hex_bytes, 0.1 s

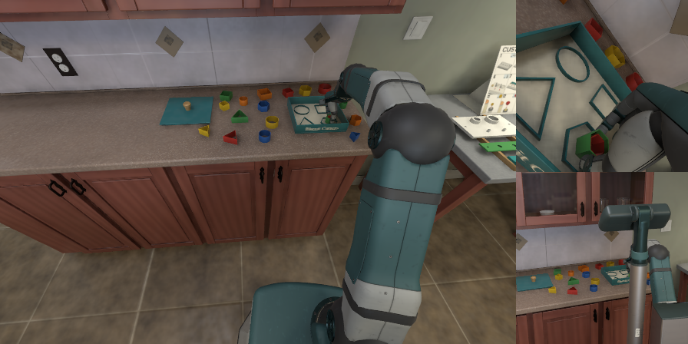R 283 479 690, 17 98 1, -7 0 100, 17, tips 15 24 124, 15 68 126, 7 44 72. Base. Head 6 50. Camera 1426, 0 76 65, 100 0 0

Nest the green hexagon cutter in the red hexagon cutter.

7FE800805800800800D598057EC800800814801800800800800800800800800
